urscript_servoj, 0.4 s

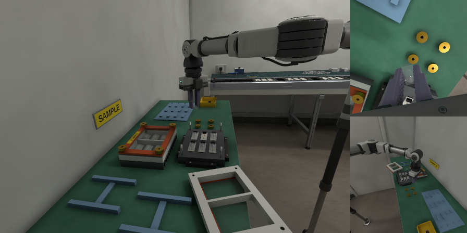R joints -26 90 92 87 -90 -88 6, 785 -170 105, 0 0 -100, -92 -39 0, 17. Torso joints 683. Base. Camera 868 574 346, 0 -93 -36, -100 2 -6
servoj([-0.4576, 1.5632, 1.6014, 1.5194, -1.5668, -1.5367, 0.1042])
rq_move(217)
set_torso([0.683])
set_base([0.000, 0.000, 0.0000])

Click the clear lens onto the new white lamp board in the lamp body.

servoj([-0.7463, 1.5565, 1.6223, 1.6755, -1.5560, -1.5237, 0.6824])
rq_move(255)
set_torso([0.685])
set_base([0.000, 0.000, -0.0001])
